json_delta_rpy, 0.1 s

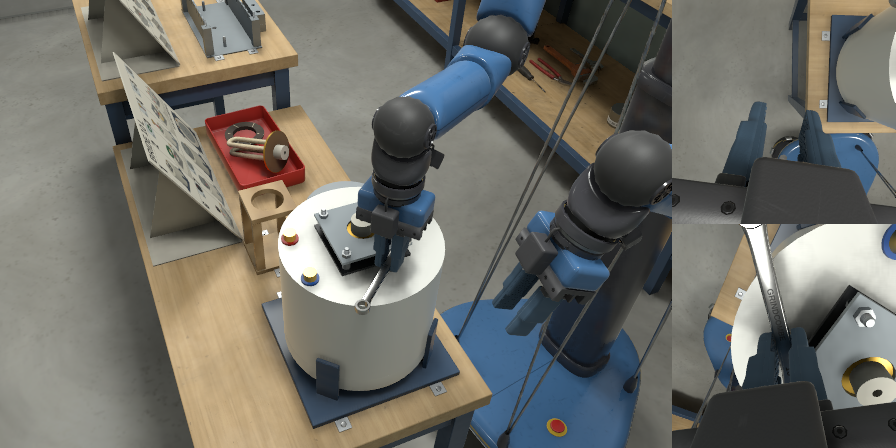R 545 21 1005, 4 3 -100, 52 -86 -1, 13. L 517 228 1083, 36 -12 -93, -32 -95 0, 30. Base. Camera 955 526 1691, -38 -61 -69, -85 52 1

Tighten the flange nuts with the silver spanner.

{"right": {"position": {"x": 0.9, "y": -2.1, "z": 0.0}, "rotation": {"roll": 0.0, "pitch": 0.0, "yaw": -1.9}, "grip": 0.00}}
